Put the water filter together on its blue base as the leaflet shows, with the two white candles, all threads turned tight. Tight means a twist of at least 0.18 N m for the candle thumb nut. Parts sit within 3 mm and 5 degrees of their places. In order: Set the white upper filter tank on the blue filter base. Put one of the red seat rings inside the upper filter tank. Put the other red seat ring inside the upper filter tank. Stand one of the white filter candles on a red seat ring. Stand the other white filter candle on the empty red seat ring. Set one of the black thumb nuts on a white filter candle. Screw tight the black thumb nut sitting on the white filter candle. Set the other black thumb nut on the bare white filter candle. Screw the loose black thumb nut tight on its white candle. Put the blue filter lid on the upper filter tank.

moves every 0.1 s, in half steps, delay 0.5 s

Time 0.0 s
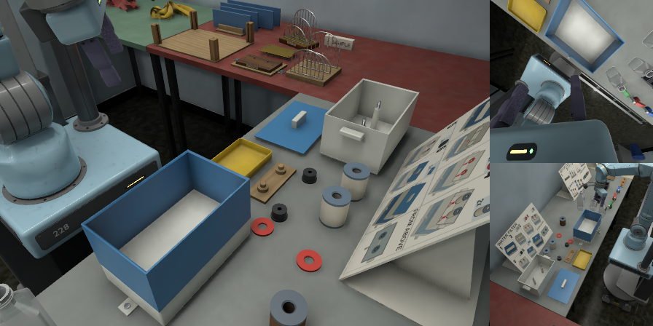C538 R461545345519597515521511403072e390476389

hold
R511504506500498498500
R529512515500496498495
R552520527501492496500
R570526535500488492496
R581532541500486490500
R588534544500486490497
R592534545500486490500
R591534548502486489496
R593536547502484489500
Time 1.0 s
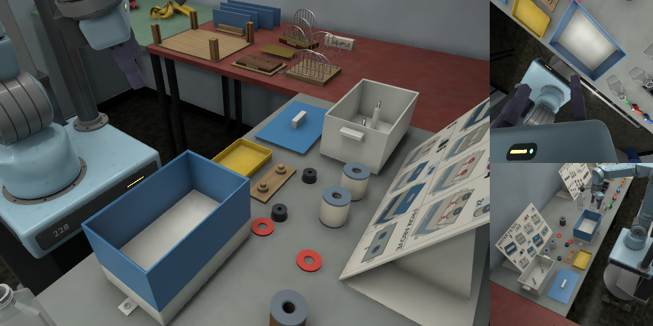C538 R471549350522596517527510404063e395476386

R593536547502484489497
R593534547502486489500
R593534547502486489496
R591534548502484489500
R593534547502484489497
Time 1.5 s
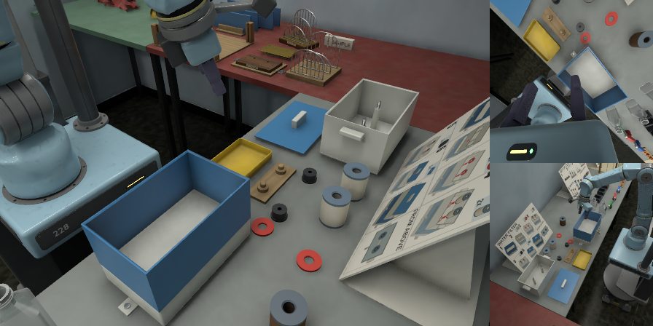C538 R495559363527594521541508409056e411479378

R593534547502486489500
R593536547504486489496
R591534548504486491500
R593534547504484491496
R593534549504484489500
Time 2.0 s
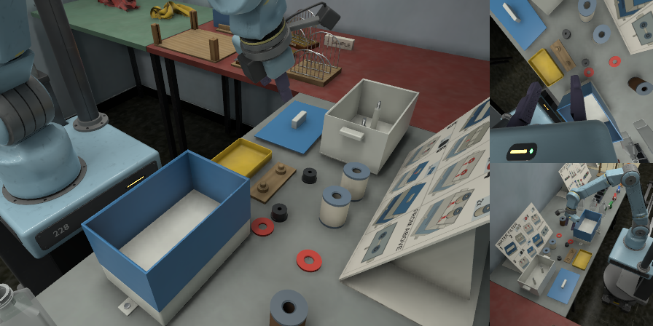C538 R520568375532591527553506416045e431486373

R591534548504486489497
R591534548504486491500
R593534547504484491496
R593534547504484491500e574586504
R590534546506486491500
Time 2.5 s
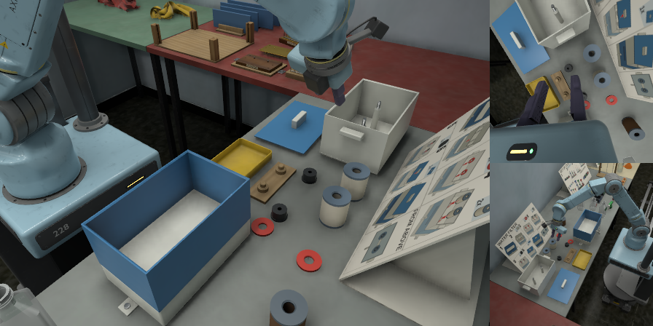C538 R545578389535587535565504424037e453500372

R588534544506488491497
R581530541504488491496
R566524536505488493500
R552520527503492495500
R531512514501496496500
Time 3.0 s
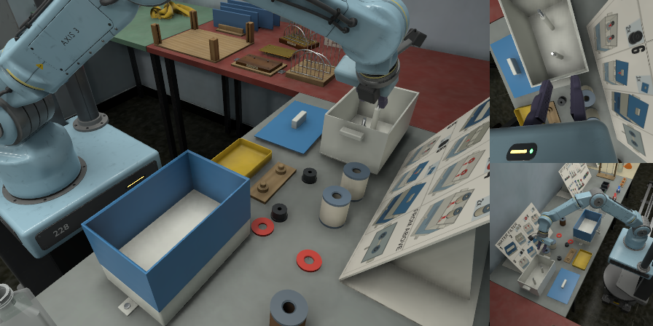C538 R570587401536582544575502434030e473521374

R513504506
hold
hold
R500502502500500500494
R502512508
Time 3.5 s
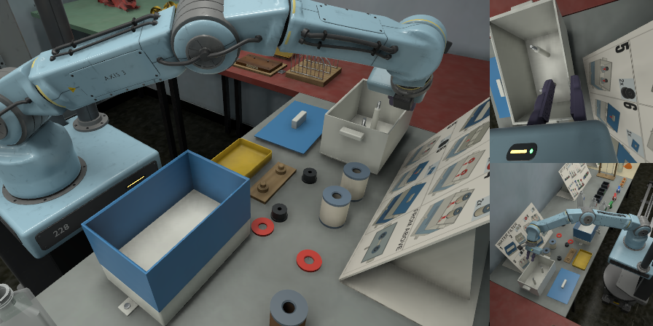C538 R586594410536579549580500441026e486545381

R505524515500500500492
R508530521
R509532523
R510530520
R510528520
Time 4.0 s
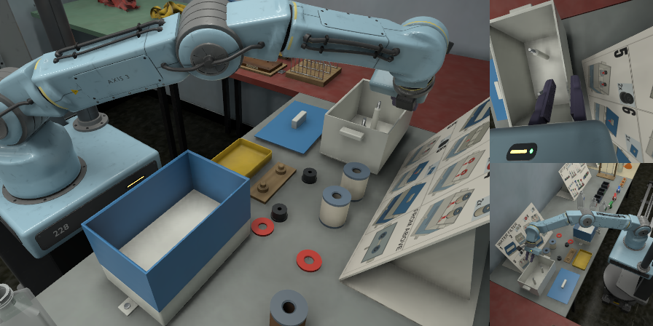C538 R586594410537579550580500441020e486546382

R505522517
R501516514502500500497
hold
R501504504500500500500
hold
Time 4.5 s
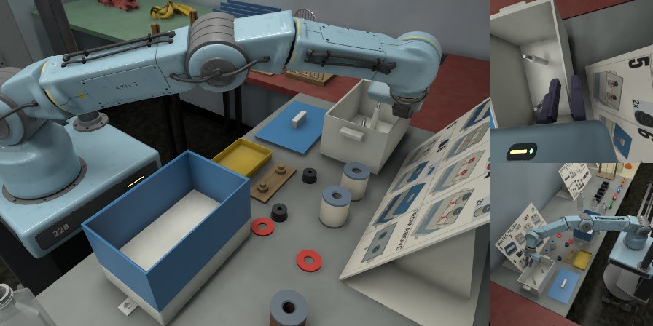C538 R589603416537579550580500441017e489555386

R500500500500500500486
hold
hold
hold
hold
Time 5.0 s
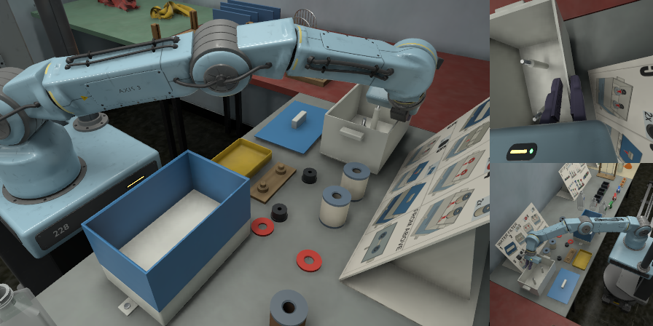C538 R589605418537578550580500441014e489556387

hold
hold
hold
R498480500
R495458497
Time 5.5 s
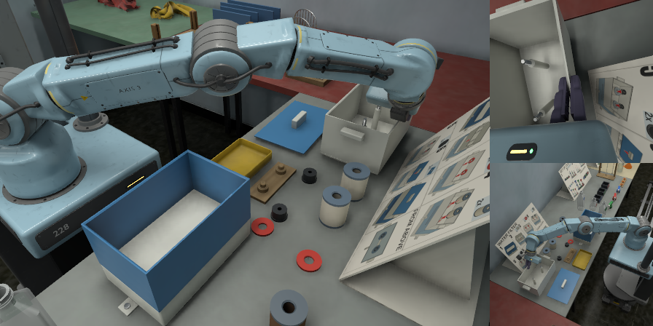C538 R589605418537578550580500441003e489556387

R481436485
R463426468
R448424453
R439432447
R436438443
R436438441
R436438443
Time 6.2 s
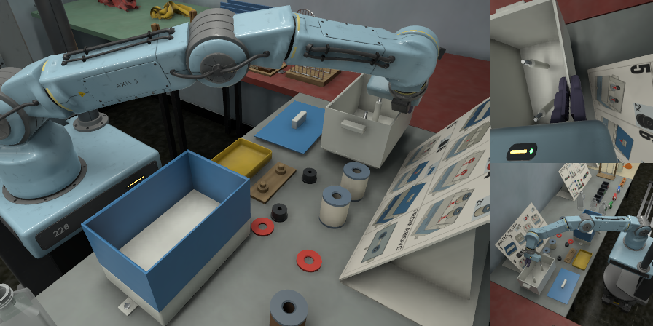C538 R587596416537579549580499441003e485543383

R436442443
R434444442e439440457
R431452438
R429460436
R425466437
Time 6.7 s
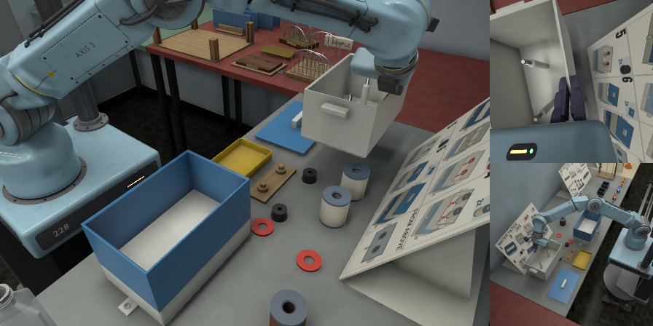C538 R570578401537578549580499441003e470518371

R422474436
R420484436
R419490438
R418496436
R418498436
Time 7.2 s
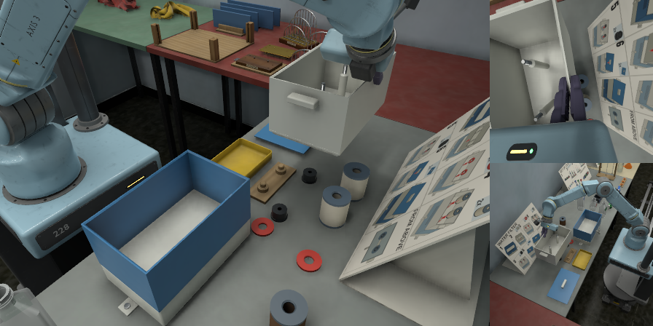C538 R551565385537578549581499441003e451502361

R418498436e439478479
R418498436e441480481
R416498435
R418498436
R420498436
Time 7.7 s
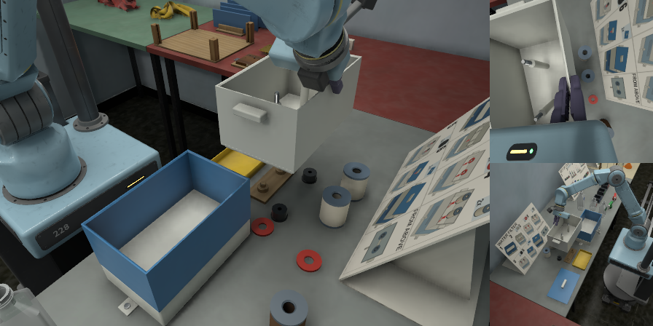C538 R530563368538579549580499441003e433492356

R420498434
R418500436
R423500440
R432502446
R454512462
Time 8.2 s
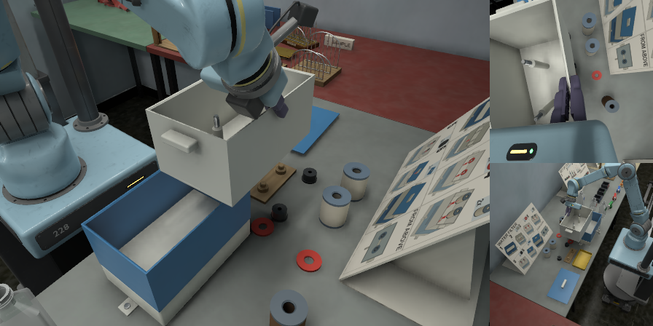C538 R507563351537579549581499441003e418487353

R475520478
R492516491
hold
hold
R500498500503500504500
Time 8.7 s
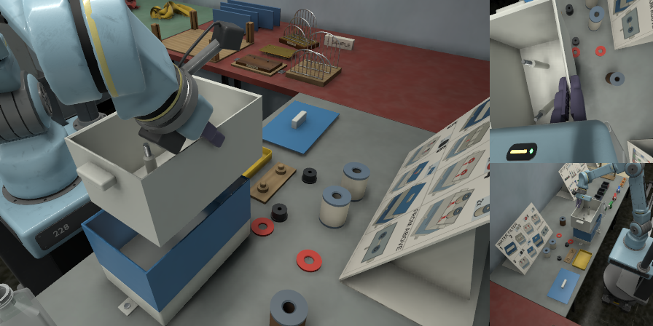C538 R487563336537579549581499441003e409485353

hold
hold
hold
R498502500
R498508500
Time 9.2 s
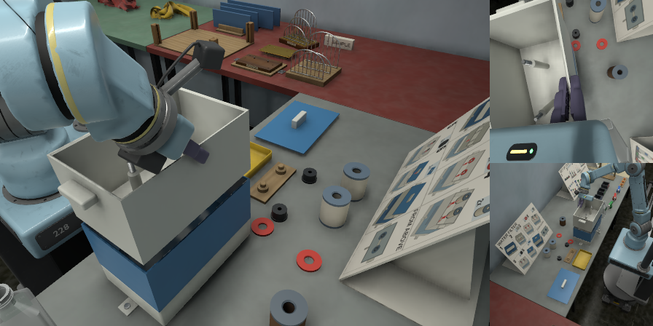C538 R485566334537579549580499441003e409485351

R498510500
R496508501
R496508501
R498510500
R500510500
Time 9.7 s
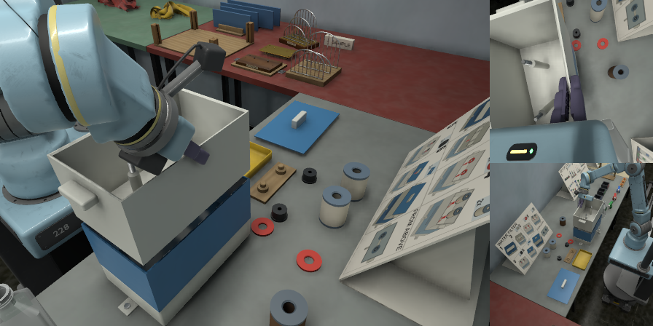C538 R485567334537579549580500441003e409485351

R500508500
R500510500
R500510500e496504489
R498504500e497502493
hold
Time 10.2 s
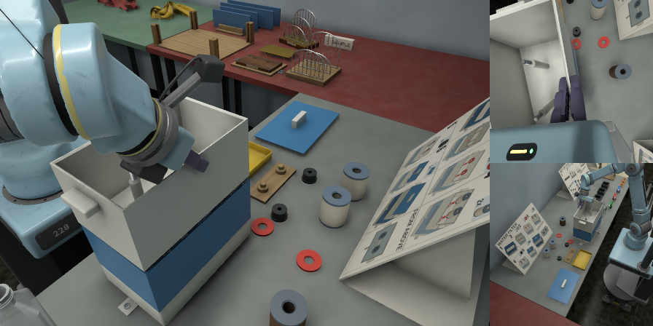C538 R485570334537579550580500441003e410486349

hold
R500498500
hold
hold
hold
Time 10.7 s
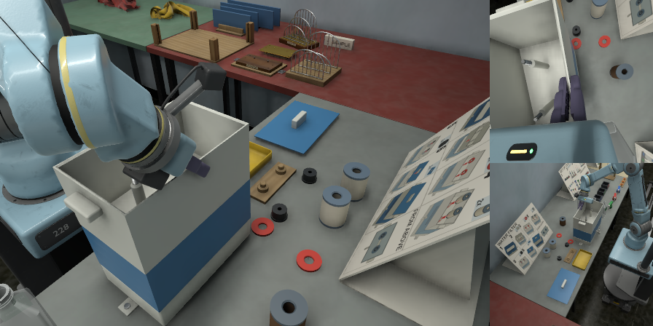C538 R485572334537579550580500440003e410487348

R500500500500500500511
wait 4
R497490496
R496476489
R505456485
R521442484498498500507
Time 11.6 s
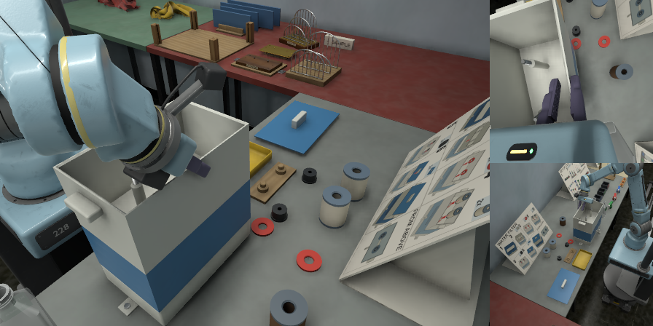C538 R485572334537579550580500440017e410487348

R549460490498494500500
R577496497498494502510
R590534501496492503500
R582556504496492501505
R574568504496494501500
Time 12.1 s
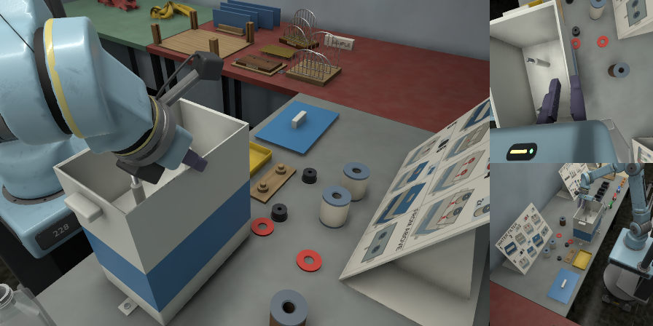C538 R486565332537579550580500440017e409486350

R572572502496494501505
R568574503496492501500
R564578502496492501505
R560584503496494501500
R554588504496494501504e558564474
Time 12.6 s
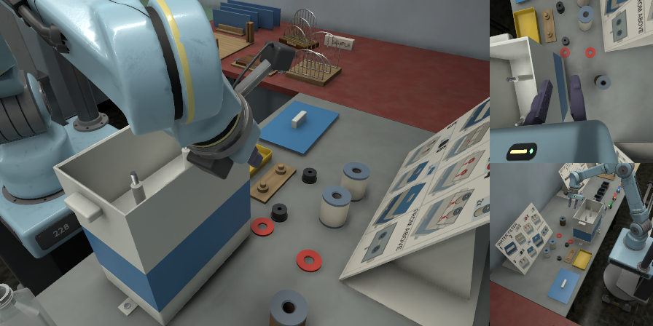C538 R506570331532581550584500446033e426496340

R541590502496492501500
R533596500496492501505
R522594500496492501500
R512588500496494503500
R506570499496496501500
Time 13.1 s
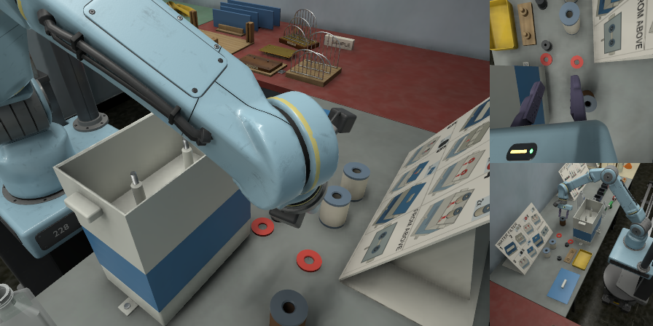C538 R523591332527583549588500452046e443512333

R502548502498496500500
R500526500
R500510500
hold
hold
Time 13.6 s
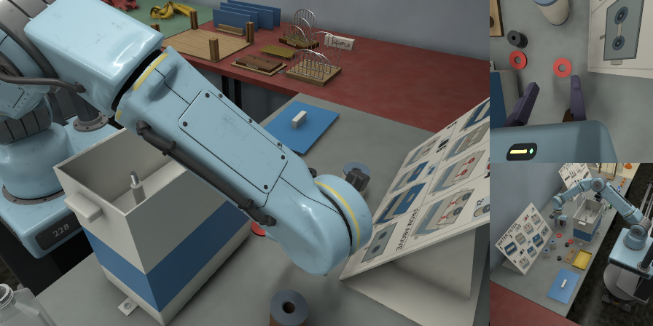C538 R530615332522585548591500458053e454527329

R503510507
R505522517
R506528521
R506528519500500500496
R503526518
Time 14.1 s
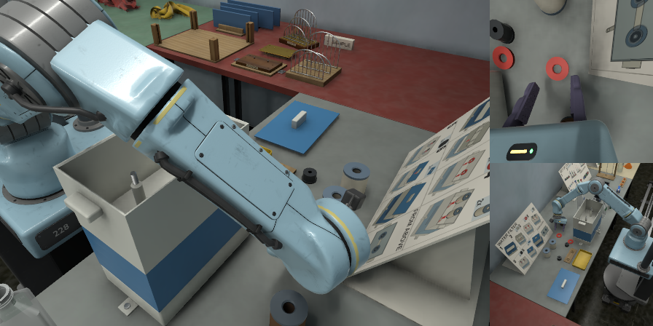C538 R530620333522585548591500460053e455529328

R499520515
R498510509
hold
hold
R500500500500500500492
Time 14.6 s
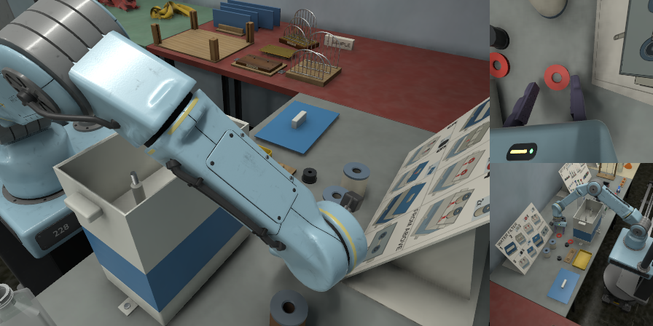C538 R532626337522585548591500460050e458533329

hold
hold
R500500500500500500494
hold
hold
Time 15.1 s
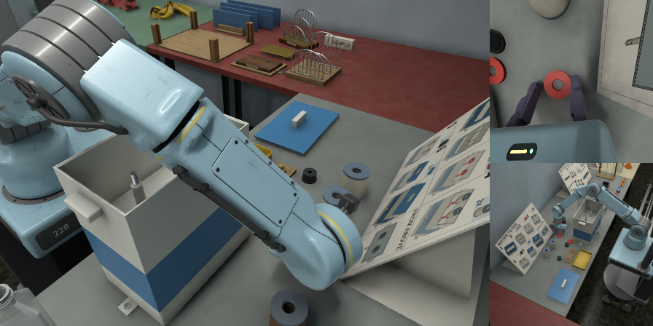C538 R531629339522585548591500460049e459533329

hold
hold
R500480500
R498458500
R492434502498502500500e475454509
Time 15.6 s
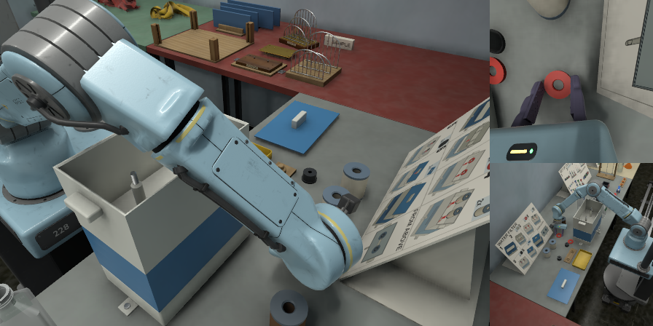C538 R531629339522585548591500460043e459533329

R487418505500504500500e466442513
R481406508500504500500
R480404510500506500500
R478404510500506500500
R476404511500506500500
R478402510500506500500
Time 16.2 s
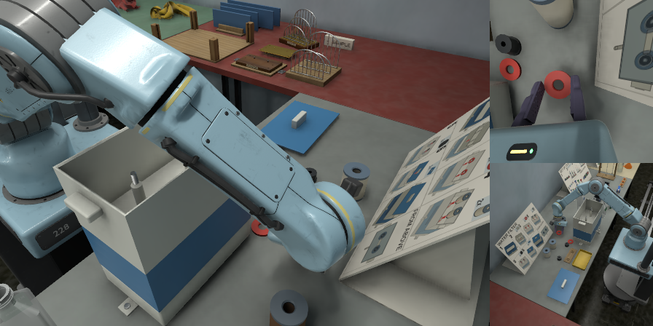C538 R530615339523585547591499458043e454524331

R478404510502506500500
R477404509502506500500
R471406510500506500500
R460412512500506500500e443450533
R444426515500508500500
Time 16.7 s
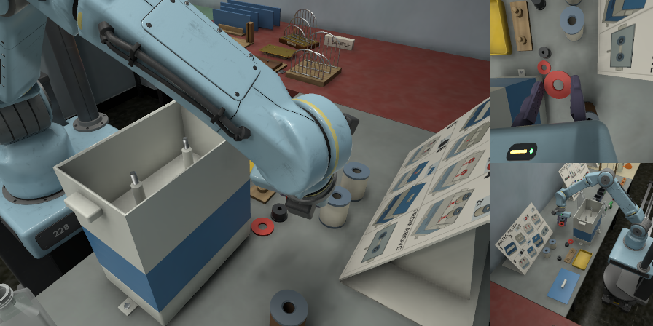C538 R524589342526585546588499453043e442506340

R424450517500508502500
R410474520500508502500
R405496516502506500500
R403512517502506500500
R411522515500506502500
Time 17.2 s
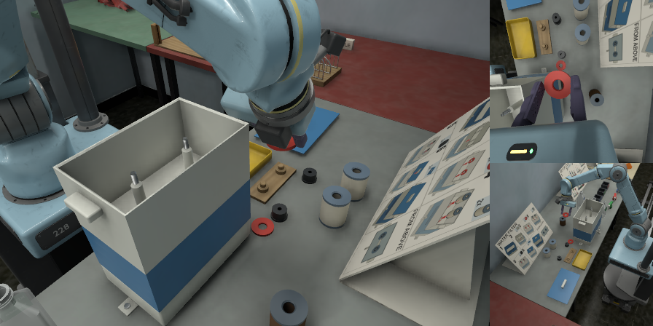C538 R514564345529585544585499447043e428491350

R423526513500504502500
R451530508500502500500
R478532502
R496520501
R500506500
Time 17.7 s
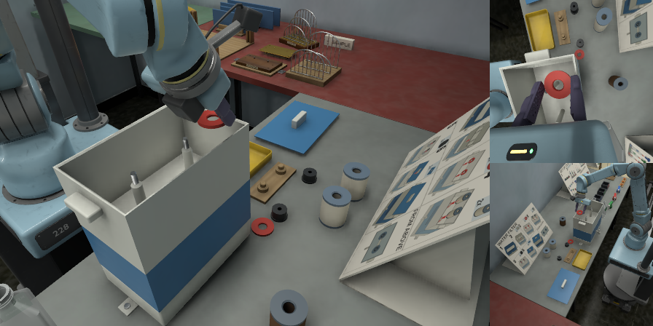C538 R489563350532585542581499441043e410481364

hold
R500500500
R500502500
R500516502
R502530502
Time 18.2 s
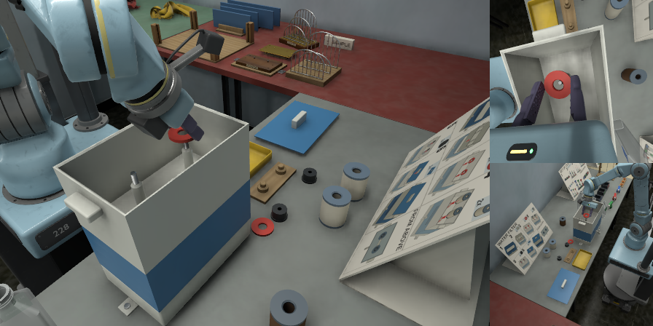C538 R482569351532585542580499441043e408480365

R502538500
R500540500
R500544500
R500548500
R500552500
R500552500
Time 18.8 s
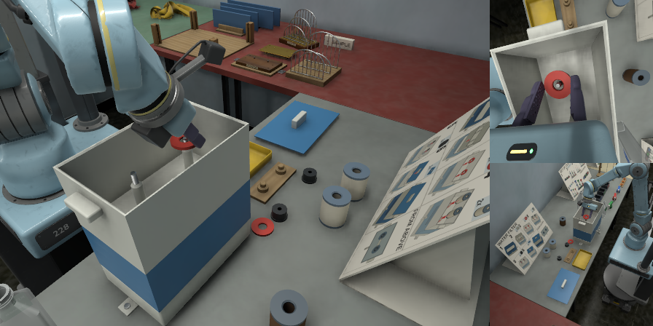C538 R482575351532585542581499441043e410481362

R500542500e512516467
R500530500
R498516498
hold
hold
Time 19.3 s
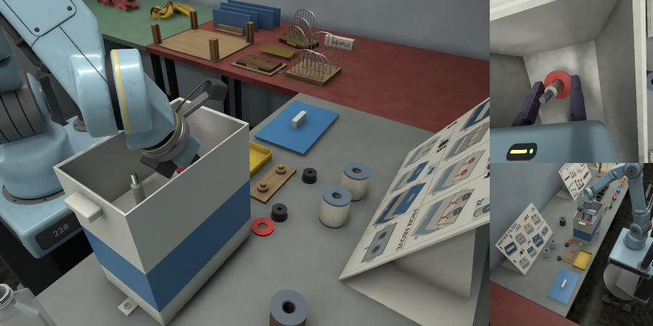C538 R482588351532585542580499441043e415485354

hold
R500500502500500500510
R500500502500500500508
hold
hold
